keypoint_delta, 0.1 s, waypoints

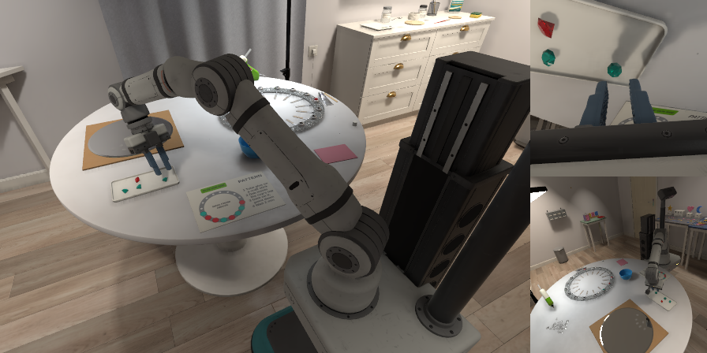R -315 510 695, 30 91 -27, 68 -1 73, 24. Base. Camera 557, -1 62 79, 100 2 0

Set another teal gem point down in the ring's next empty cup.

R498512498500500500500500500 B500500500
